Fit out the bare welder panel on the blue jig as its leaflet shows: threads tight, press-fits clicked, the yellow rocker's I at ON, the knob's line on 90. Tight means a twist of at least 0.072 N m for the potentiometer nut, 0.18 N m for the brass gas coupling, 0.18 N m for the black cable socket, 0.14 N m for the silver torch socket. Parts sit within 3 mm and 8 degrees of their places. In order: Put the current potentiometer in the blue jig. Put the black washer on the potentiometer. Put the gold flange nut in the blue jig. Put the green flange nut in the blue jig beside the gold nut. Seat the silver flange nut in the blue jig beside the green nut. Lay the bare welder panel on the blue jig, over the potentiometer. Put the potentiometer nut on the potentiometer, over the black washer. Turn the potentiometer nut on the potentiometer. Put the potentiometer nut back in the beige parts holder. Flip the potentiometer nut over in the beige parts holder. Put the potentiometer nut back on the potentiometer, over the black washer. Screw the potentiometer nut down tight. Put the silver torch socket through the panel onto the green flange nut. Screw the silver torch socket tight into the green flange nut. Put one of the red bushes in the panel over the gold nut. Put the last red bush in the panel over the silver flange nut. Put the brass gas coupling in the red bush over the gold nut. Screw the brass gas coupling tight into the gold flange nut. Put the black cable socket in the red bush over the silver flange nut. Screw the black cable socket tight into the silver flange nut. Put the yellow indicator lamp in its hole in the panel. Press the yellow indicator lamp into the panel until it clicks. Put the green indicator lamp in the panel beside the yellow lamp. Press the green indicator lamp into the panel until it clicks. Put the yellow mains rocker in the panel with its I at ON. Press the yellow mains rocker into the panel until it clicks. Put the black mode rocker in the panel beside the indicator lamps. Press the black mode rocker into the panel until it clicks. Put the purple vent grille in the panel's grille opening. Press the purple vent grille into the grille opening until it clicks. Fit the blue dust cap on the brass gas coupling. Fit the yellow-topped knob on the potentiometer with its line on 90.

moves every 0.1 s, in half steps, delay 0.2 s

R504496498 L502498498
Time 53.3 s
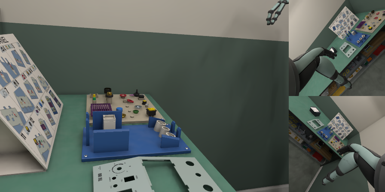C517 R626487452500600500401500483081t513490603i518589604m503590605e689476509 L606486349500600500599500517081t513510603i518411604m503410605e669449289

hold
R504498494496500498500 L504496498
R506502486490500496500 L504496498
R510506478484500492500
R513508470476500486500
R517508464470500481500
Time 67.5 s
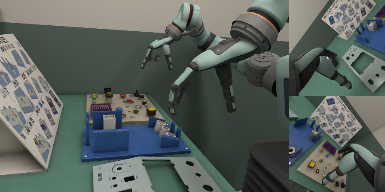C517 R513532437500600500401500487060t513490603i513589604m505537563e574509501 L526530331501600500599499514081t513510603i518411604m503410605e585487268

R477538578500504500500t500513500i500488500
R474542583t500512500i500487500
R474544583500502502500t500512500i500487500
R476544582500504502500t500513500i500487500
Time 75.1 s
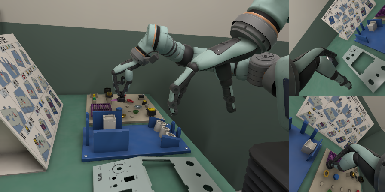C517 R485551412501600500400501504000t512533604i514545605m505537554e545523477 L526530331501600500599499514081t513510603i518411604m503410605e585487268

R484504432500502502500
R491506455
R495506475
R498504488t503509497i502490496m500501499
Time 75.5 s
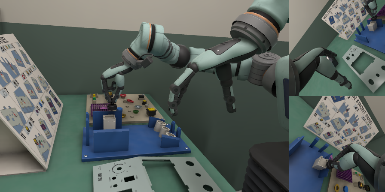C517 R481551395500600501400500506000t512533604i514545605m505537554e537523460 L526530331501600500599499514081t513510603i518411604m503410605e585487268

R501502496498502500500t502505498i501494498
Rt502504499i501496498
R502498500m500500501
hold
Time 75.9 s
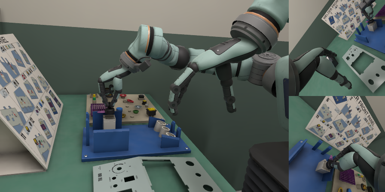C517 R480552391500600500400500507000t513532604i514545605m505538553e536524456 L527530331501600500599499514081t513510603i518411604m503410605e585487268

hold
hold
hold
hold
hold
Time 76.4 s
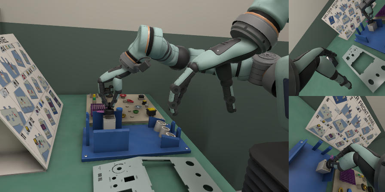C517 R480553391500600500400500507000t513532604i514546605m505538554e536524456 L527530331501600500599499514081t513510603i518411604m503410605e585487268

hold
R503496504
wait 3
R502498502498496502500
R505502503495488505500
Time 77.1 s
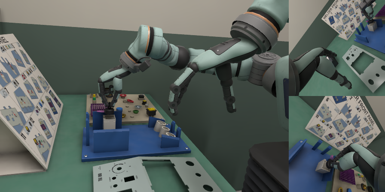C517 R480553392500600500400500507000t513532604i514546605m505538554e536524456 L527530331501600500599499514081t513510603i518411604m503410605e585487268

R505506505495488505500
R503508504
R502508500
R502508500
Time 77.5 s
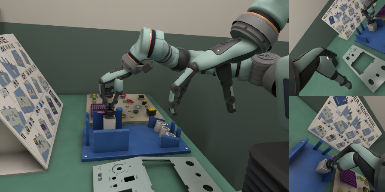C517 R480554392497600498400497501000t513532604i514546605m505538554e537526459 L527530331501600500599499514081t513510603i518411604m503410605e585487268

R502508500
R502508502
R502504502
hold
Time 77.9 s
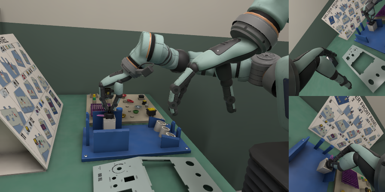C517 R480556392497600497400497501000t513532604i514546605m505538554e537528459 L526530331501600500599499514081t513510603i518411604m503410605e585487268

hold
Rt500503499i500497499
Rt500501500i500499500
Rt500499500i500501500
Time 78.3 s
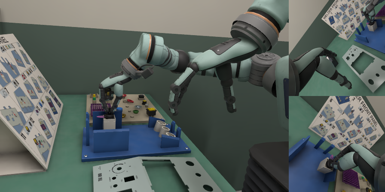C517 R480557392497600497400497501000t514532604i514546605m505538554e537528460 L527530331501600500599499514081t513510603i518411604m503410605e585487268

Rt500498500i500502500
Rt500498500i500502500
Rt500497500i500503500
Rt500494500i499506500m500500502
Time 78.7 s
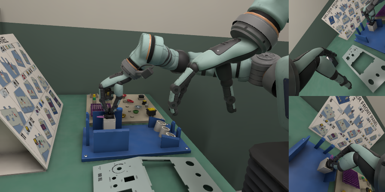C517 R480557392497600497400497501000t514531604i514547605m505538554e537528460 L527530331501600500599499514081t513510603i518411604m503410605e585487268

hold
Rt499496500m500498504
Rm500500503
R502494500m500500502
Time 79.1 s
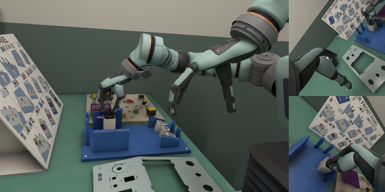C517 R480557392497600497400497501005t513527604i514551605m505538555e537528460 L526530331501600500599499514081t513510603i518411604m503410605e585487268

R504488499i500501500m500500502
R504480501m500500502
R502472502
R502474502m500500502
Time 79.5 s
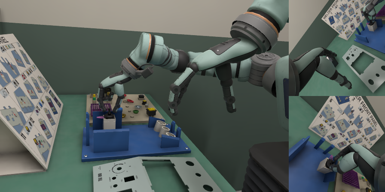C517 R480556392497600497400497501009t513524604i513554605m505537558e537528459 L526530331501600500599499514081t513510603i518411604m503410605e585487268

R504484501
Rm500500502
hold
hold
